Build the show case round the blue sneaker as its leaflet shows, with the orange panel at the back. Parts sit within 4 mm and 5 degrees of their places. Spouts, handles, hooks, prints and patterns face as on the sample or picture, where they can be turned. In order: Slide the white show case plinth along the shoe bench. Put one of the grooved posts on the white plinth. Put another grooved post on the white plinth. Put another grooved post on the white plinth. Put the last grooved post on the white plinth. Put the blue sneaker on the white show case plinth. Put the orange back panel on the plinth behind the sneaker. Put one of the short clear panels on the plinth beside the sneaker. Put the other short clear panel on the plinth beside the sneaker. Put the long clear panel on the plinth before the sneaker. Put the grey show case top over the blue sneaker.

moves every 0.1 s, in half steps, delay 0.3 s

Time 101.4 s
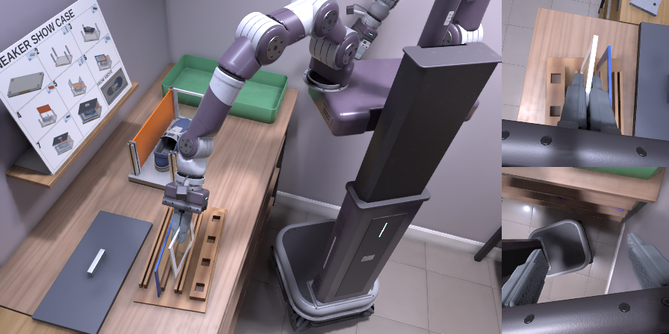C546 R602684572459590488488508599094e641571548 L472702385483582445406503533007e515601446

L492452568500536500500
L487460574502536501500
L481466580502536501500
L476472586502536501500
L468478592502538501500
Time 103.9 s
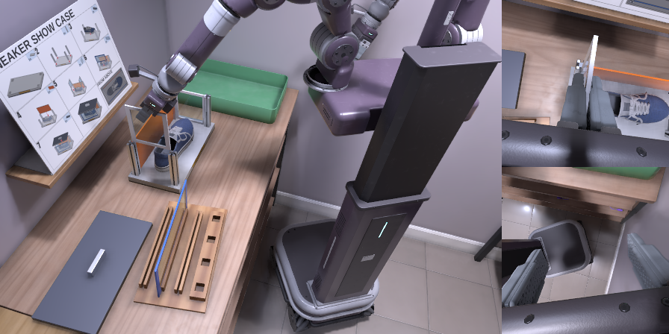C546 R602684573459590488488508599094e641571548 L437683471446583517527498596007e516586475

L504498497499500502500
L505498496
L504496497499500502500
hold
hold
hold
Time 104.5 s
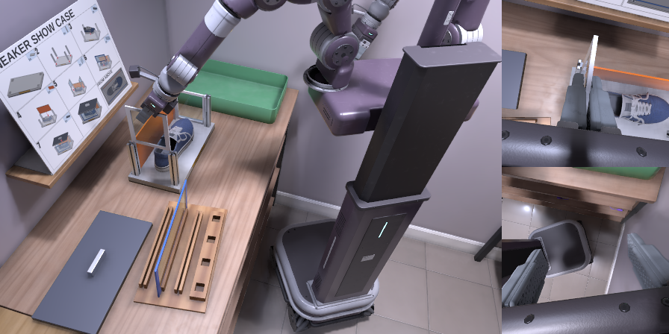C546 R602684573459590488488508599094e641571548 L437683471445582516527499596007e517587475

L503506499
L504516500
L502522501
L500526500
L503534499
L504536500
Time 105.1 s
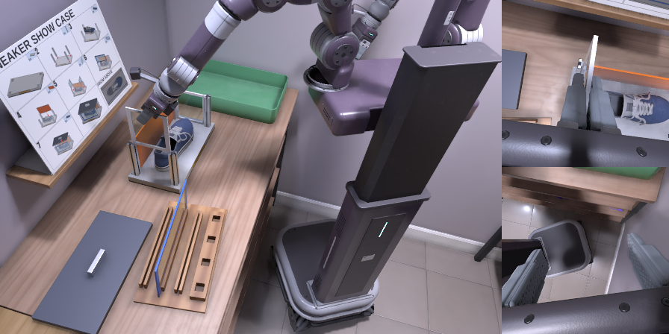C546 R602684573459590488488508599094e641571548 L437685471445582516527499596007e516588475

L504538500
L503540499
L503542499
L503540499
L503538499
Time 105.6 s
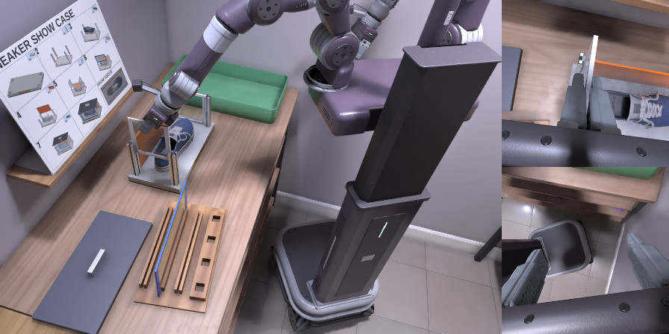C546 R602684573459590488488508599094e641571548 L437695471445582516527499596007e515596474

L504540500
L504540500
L502538501
L502540501
L503538499
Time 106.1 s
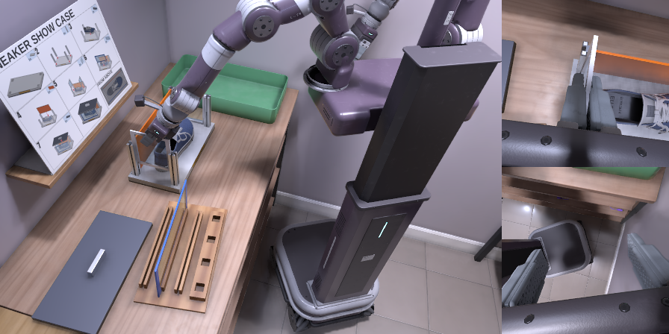C546 R602684573459590488488508599094e641571548 L438707471445582516527499596007e513606474

L503532499
L503524499
L504510500
hold
L502504501
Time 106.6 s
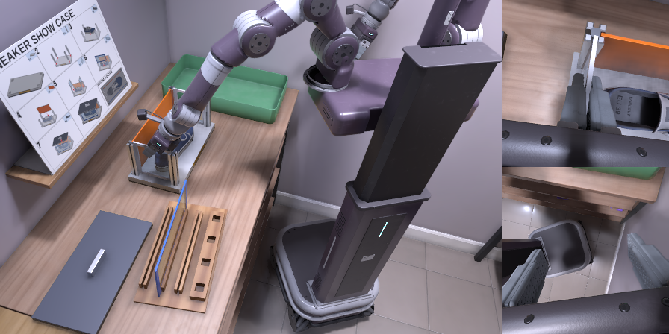C546 R602684573459590488488508599094e641571548 L437718471445582516527499596007e511616473

hold
hold
L502504501500500500519
hold
hold
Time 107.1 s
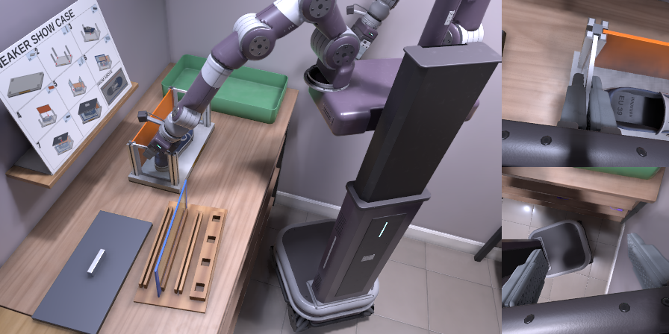C546 R602684573459590488488508599094e641571548 L438719471445582516527499596007e511617473

hold
L504492500
L503478499
L503462499500502500500
L504442502500508500500
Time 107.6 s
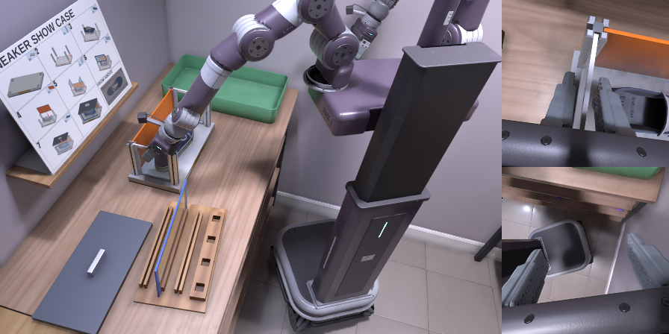C546 R602684573459590488488508599094e641571548 L437720471445582516527499596026e511618473

L509428505498514499503
L522440509499524497500
L539460516499532497500
L558476523499538497500
L577486531499540497500
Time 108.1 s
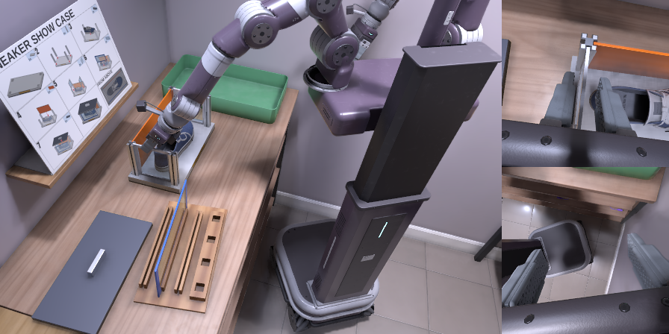C546 R602684573459590488488508599094e641571548 L438708471446582519532500595029e513607473

L593490537498538499500
L606494543498538499500e554480510
L609498545499536497500e546480510
L610500543499536497500
L610500543499538497500
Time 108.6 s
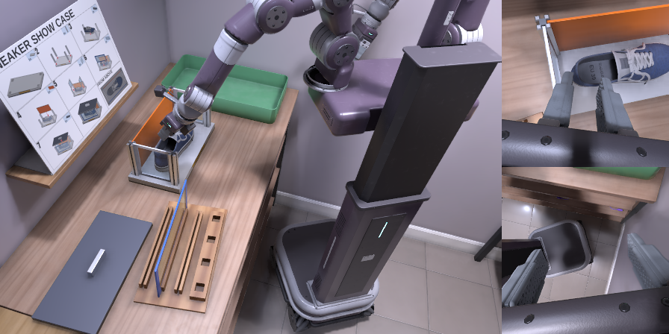C546 R602684573459590488488508599094e641571548 L455701478456583534561501579029e521598473

L609502545499538497500
L609502547499538497500
L611502546499540497500
L611500546499540497500
L603500544498536499500
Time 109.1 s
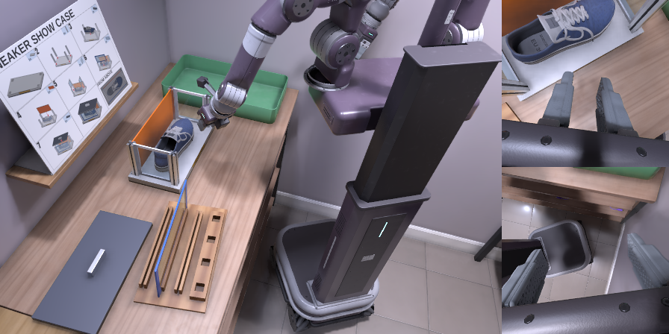C546 R602684573459590488488508599094e640571549 L484701489470584545584501554029e534592476

L579500534500528500500
L552500522501518498500
L528500510501510498500
hold
hold
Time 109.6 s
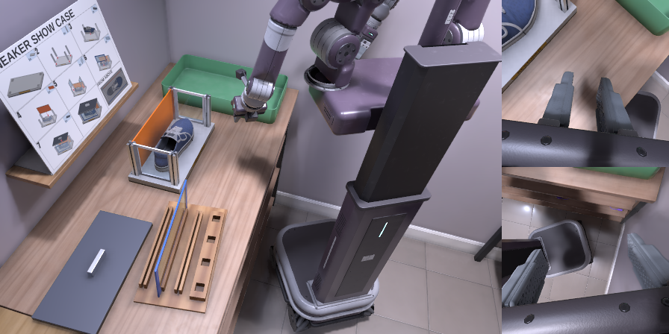C546 R602684573459590488488508599094e640571549 L510701500485585551597502526029e541587479

hold
B498501500
B493504500
B485508500
B477513500
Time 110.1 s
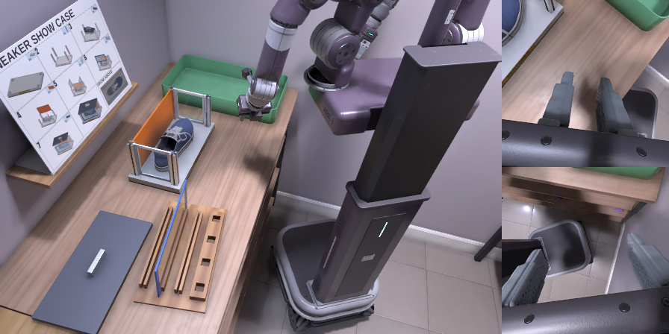C546 R602684573459590488488508599094e641571549 L513701502487585552598501521029e540586479

B469517501
B462521501
B456525501
B451528501
B446530501
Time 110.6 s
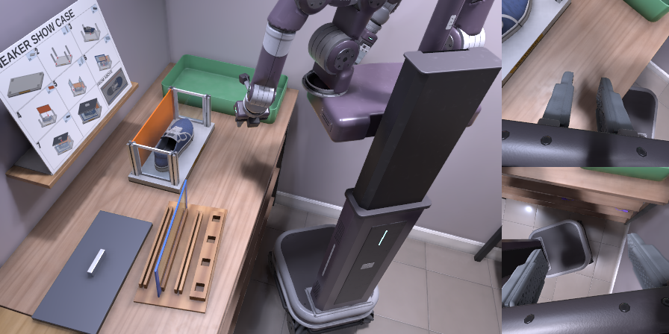C546 R599684563459590488488508599094e638571538 L511701491487585552598502521029e537586468

B444531501
B442532502
B440533502
B440534501
B441533501
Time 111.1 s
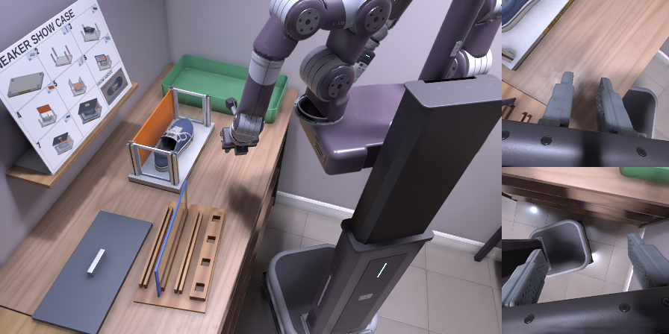C546 R590684532459590488488508599094e629571508 L502701461487585552598501522029e529586438

B443532502
B445530502
B450528501
B455525501
B460522501
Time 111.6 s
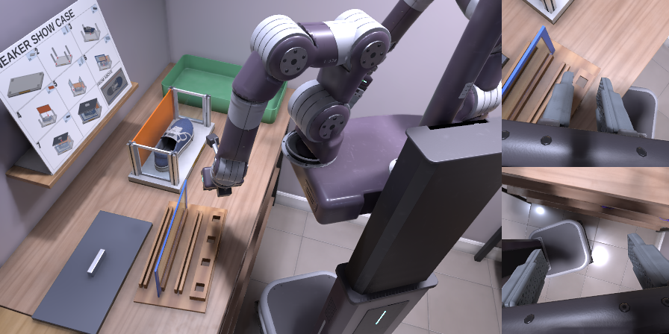C546 R580684496459590487487508599094e618571472 L492701424487585552597501522029e519586402

B468518500
B474515500
B482510500
B490505501
hold
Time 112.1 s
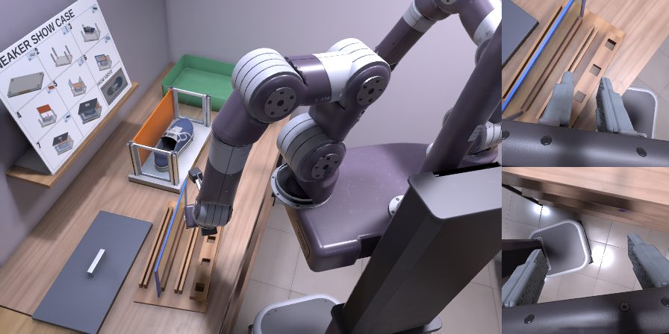C546 R573684469459590488487508599094e611571447 L485701397487584552597501523029e512586376

hold
hold
hold
hold
hold
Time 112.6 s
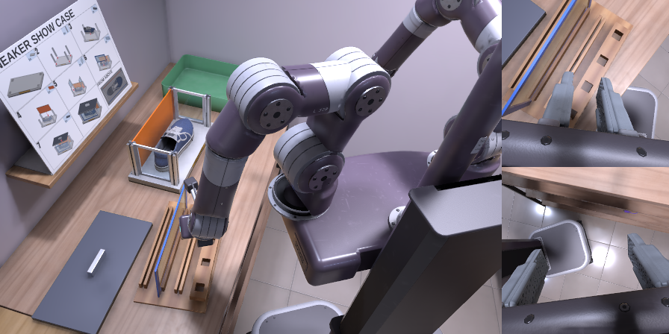C546 R571684464459590487486508599094e610571441 L484701392487585552597501523029e511586370

hold
hold
hold
L489502508500506500500
L475506518500512500500e461508505
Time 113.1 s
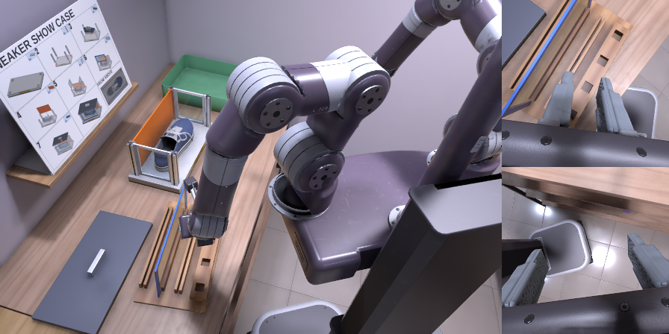C546 R571684464459590487486508599094e610571441 L483701392487585552597501523029e511586370

Re500498500 L455514535499522502500e432510510
L441522548497530501500e423524523
L441526557497536501500e428532535
L449524559499534502500
L464520549501526503500
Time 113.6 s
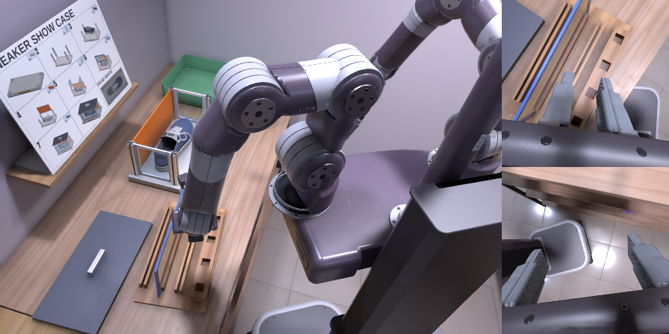C546 R571684464459590487486508599094e610571441 L478703396491585552599502514029e503587371

L476514533501518503500
L487504516
hold
hold
hold
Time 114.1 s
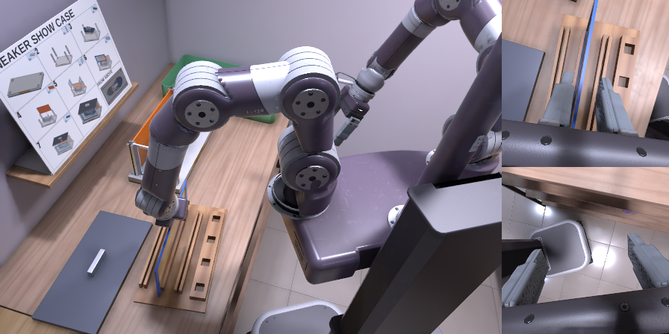C546 R571684465459590487486508599094e610571441 L466710409506586551599502486029e488595379

L503498499
hold
L503506499
L501518498
L501534498499500502500
L503548499
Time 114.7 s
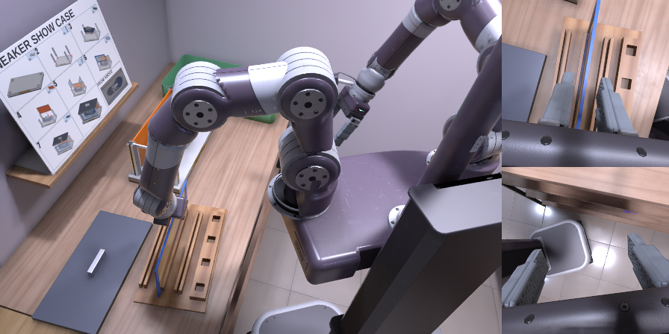C546 R571684464459590487486508599094e610571441 L465710410505586552599502486029e488596380

L504550497
L502540496
L501524498
hold
L503500499
